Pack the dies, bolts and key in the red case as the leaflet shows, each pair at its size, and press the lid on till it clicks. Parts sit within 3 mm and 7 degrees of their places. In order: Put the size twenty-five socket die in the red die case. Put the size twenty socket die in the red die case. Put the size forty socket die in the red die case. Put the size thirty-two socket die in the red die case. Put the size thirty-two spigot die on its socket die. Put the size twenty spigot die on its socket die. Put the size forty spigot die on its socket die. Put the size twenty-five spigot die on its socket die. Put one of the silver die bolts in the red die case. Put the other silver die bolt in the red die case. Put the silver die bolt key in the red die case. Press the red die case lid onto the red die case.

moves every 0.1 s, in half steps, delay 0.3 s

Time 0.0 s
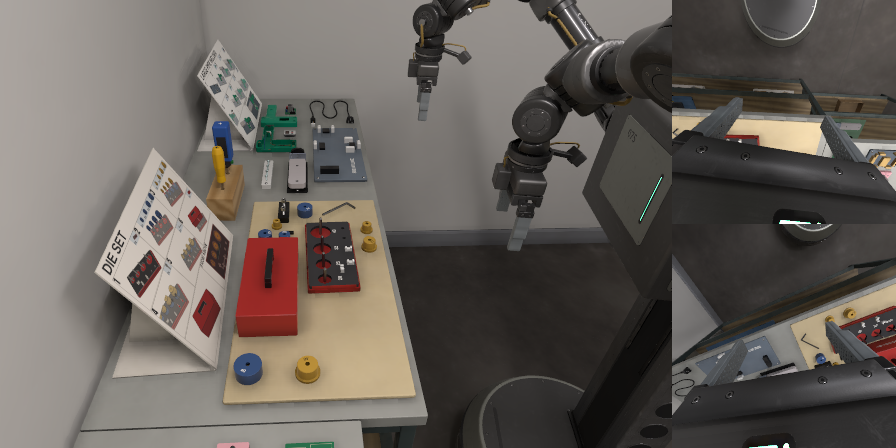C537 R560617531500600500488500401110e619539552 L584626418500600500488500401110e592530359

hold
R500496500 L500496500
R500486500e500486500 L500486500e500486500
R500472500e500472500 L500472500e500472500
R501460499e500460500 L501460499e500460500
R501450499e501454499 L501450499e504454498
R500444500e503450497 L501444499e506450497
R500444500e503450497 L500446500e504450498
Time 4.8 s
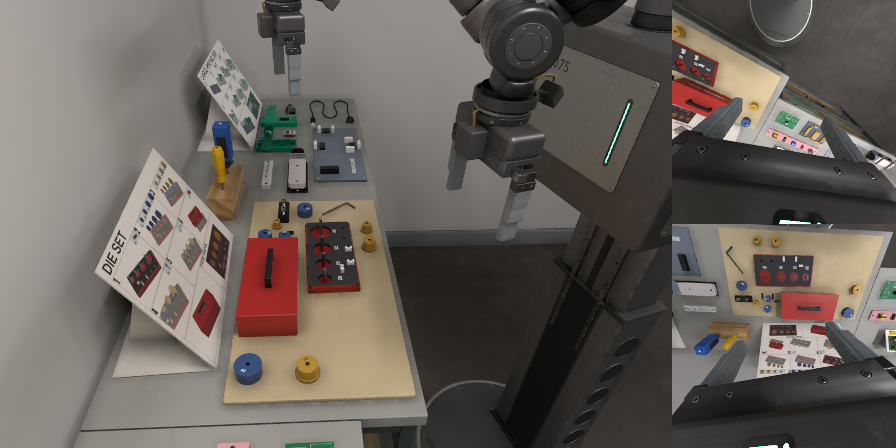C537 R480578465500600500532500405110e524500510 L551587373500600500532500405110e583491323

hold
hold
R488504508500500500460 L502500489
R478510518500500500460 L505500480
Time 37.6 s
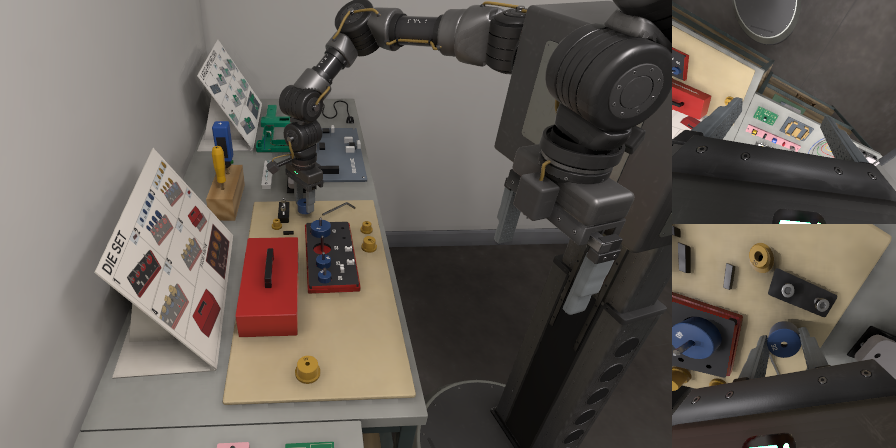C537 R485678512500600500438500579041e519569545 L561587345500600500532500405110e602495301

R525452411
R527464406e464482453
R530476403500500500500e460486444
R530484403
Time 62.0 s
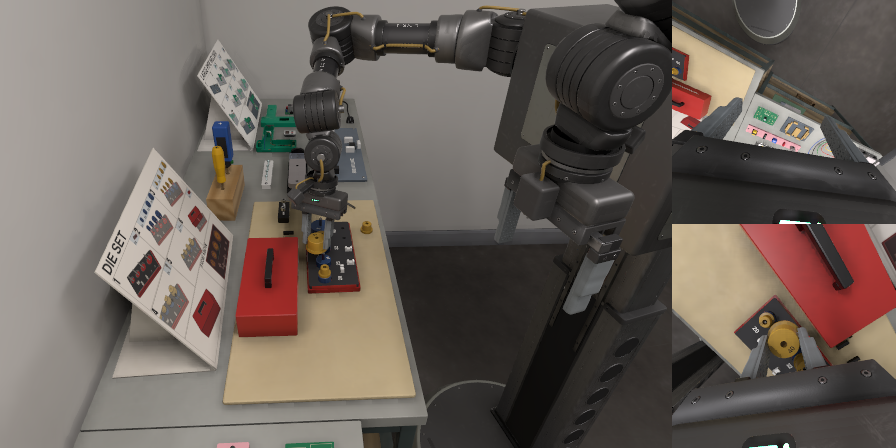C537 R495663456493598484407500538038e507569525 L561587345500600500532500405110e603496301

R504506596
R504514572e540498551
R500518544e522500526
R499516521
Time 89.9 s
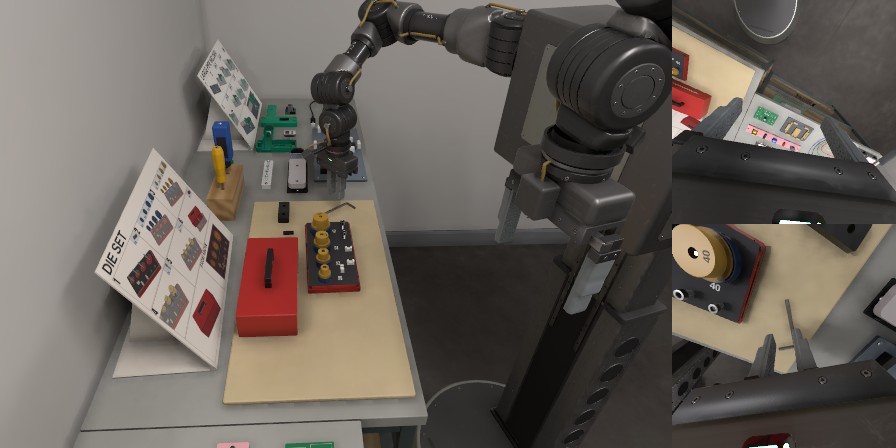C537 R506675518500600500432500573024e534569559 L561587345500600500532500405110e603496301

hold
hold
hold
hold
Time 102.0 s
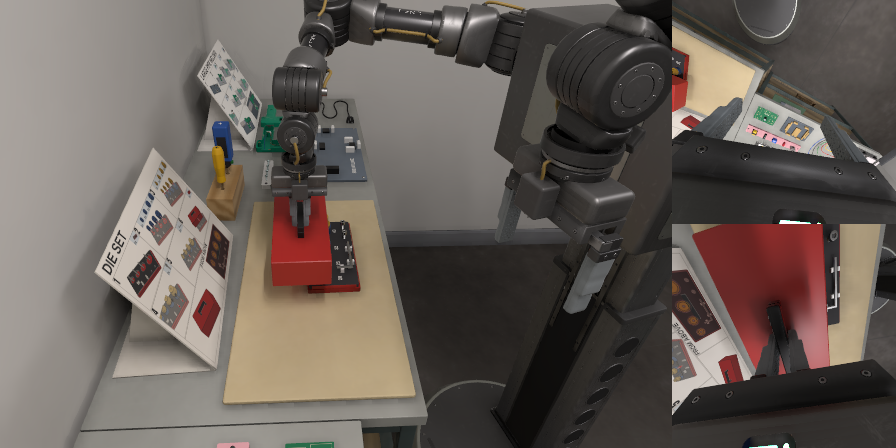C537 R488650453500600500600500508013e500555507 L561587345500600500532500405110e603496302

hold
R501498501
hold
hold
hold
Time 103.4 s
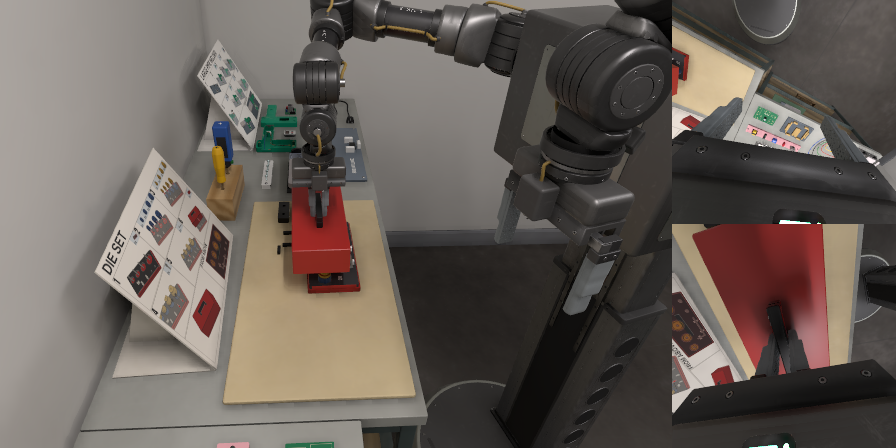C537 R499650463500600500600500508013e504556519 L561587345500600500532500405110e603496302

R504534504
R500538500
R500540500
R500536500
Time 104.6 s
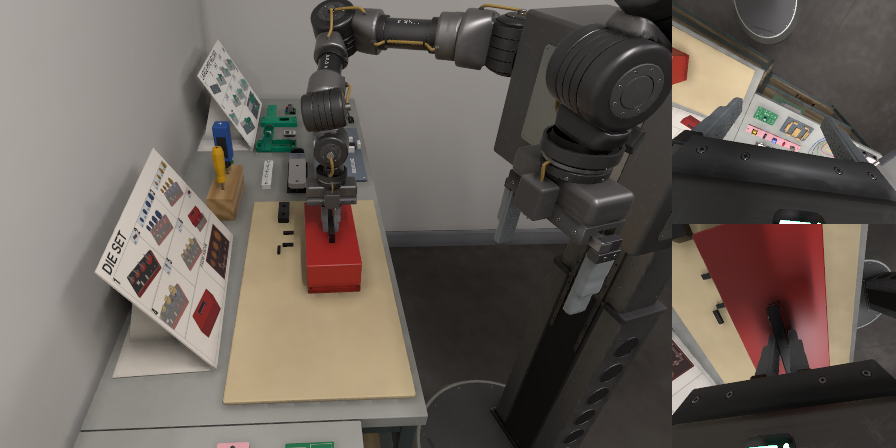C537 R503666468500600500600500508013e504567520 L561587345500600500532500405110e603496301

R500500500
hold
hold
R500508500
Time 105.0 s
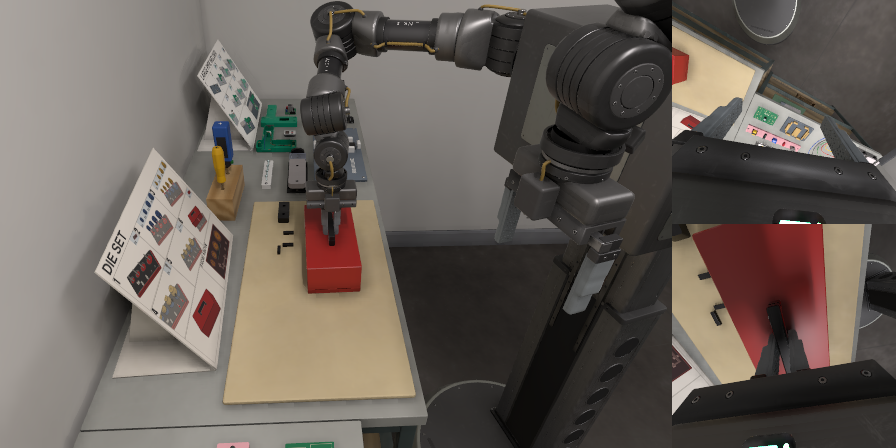C537 R503668468500600500600500508013e504567520 L561587345500600500532500405110e603496301

R500514500
R500522500
R500528500
R500530500
hold
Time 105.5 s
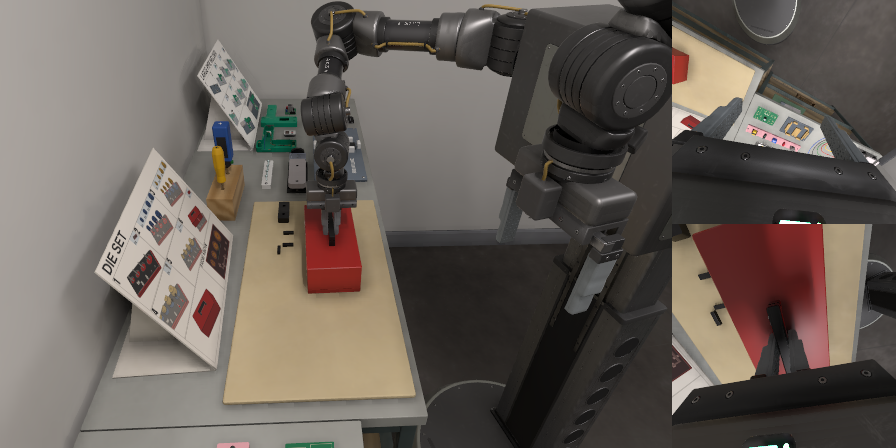C537 R503668468500600500600500508013e504568520 L561587345500600500532500405110e603496301

R500522500
R500512500
R500504500
R500498500
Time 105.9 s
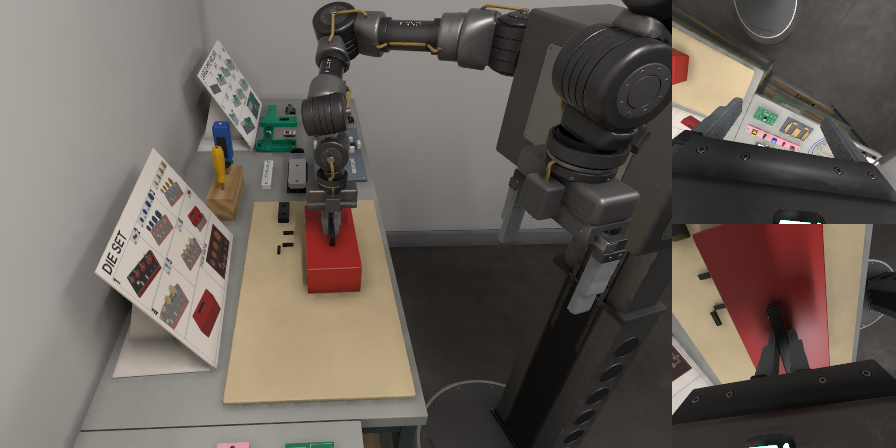C537 R503668468499600500600501508013e504568520 L562587345500600500532500405110e603496301

R500494500
R499490499
Re498488496
hold
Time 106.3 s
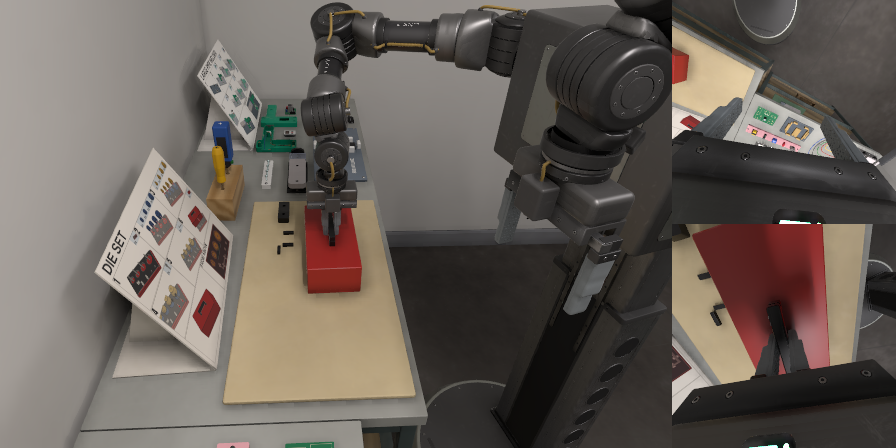C537 R503668468500600500600500508013e504568520 L561587345500600500532500405110e603496302

hold
hold
R501494499
R503498500500498500512
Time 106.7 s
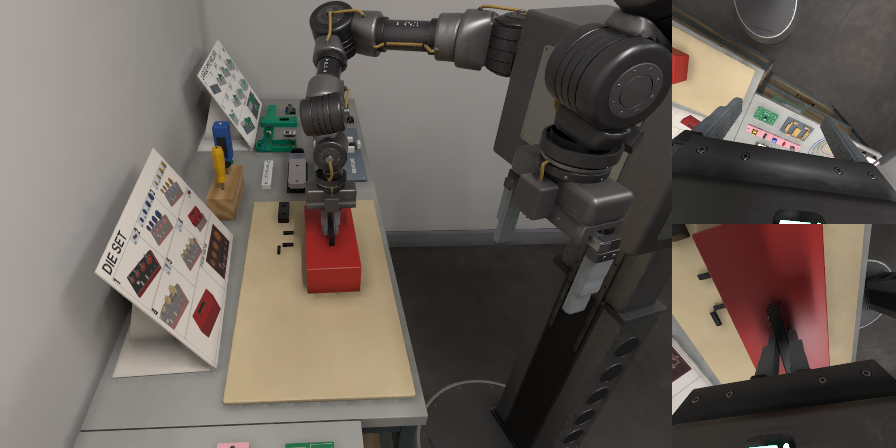C537 R503668468500600500600500508013e504567519 L560587345500600500532500405110e603496302

R503498500
hold
hold
R501498501500500500524
R500484500
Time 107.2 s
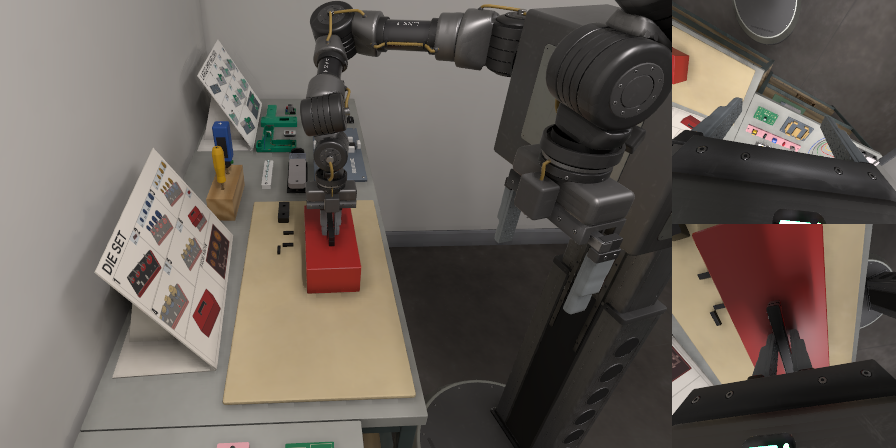C537 R503668468500600500600500508025e504567520 L561587345500600500532500405110e603496301

R500462500
R500432500
R501412501
R501400501e509430511
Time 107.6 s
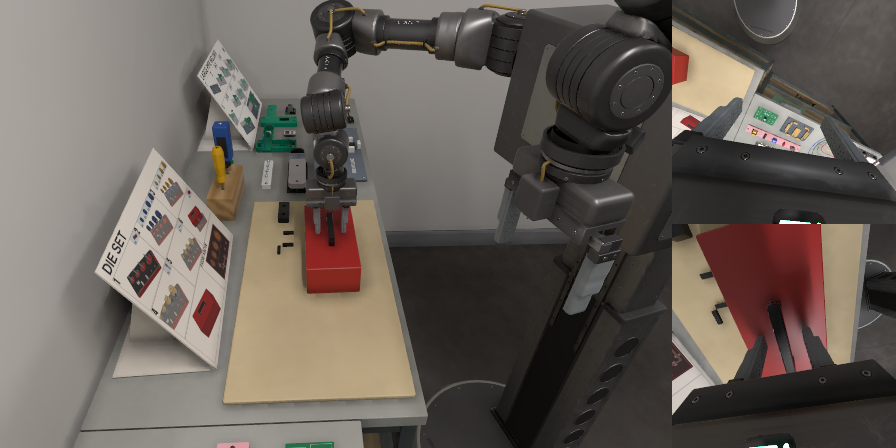C537 R503664468500600500600500508049e504565520 L561587345500600500532500405110e603496301

R501402501
R500418500
R501438499e509452502
R500468500e504468498
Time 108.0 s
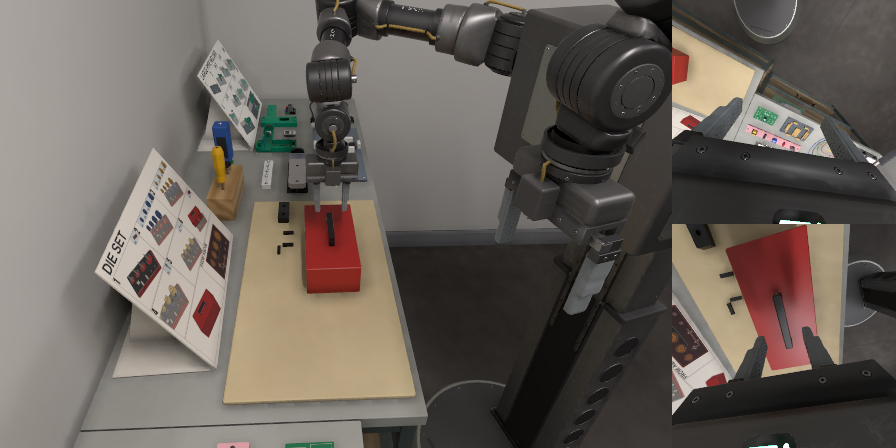C537 R503646468500600500600500508049e506553523 L561587345500600500532500405110e603496302

R500488500
hold
hold
hold
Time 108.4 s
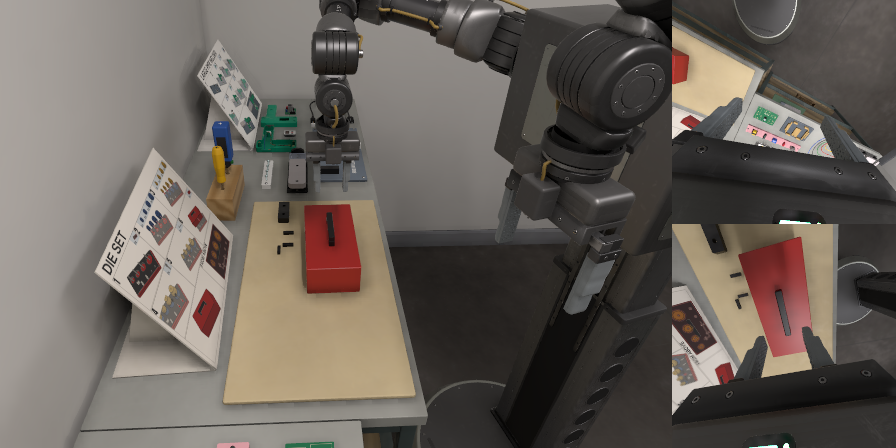C537 R503638468500600500600500508049e507546524 L561587345500600500532500405110e603496301

hold
hold
hold
hold
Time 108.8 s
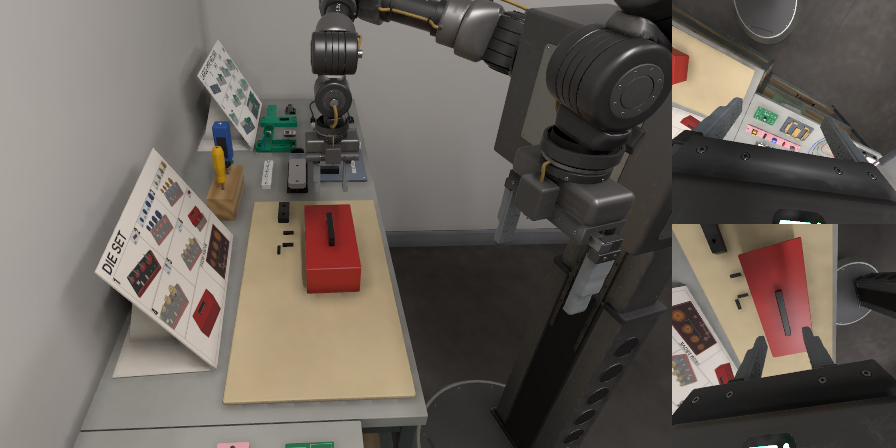C537 R503638468500600500600500508049e507546524 L561587345500600500532500405110e603496301

hold
hold
hold
hold
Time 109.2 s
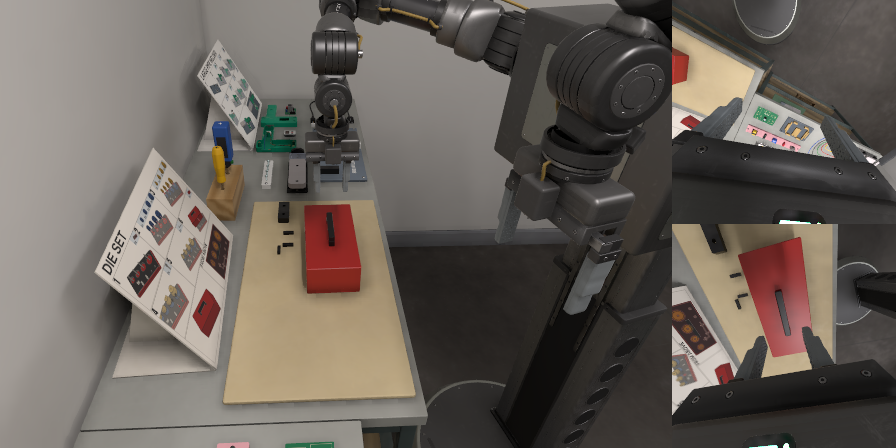C537 R503638468500600500600500508049e507546523 L561587345500600500532500405110e603496301

done
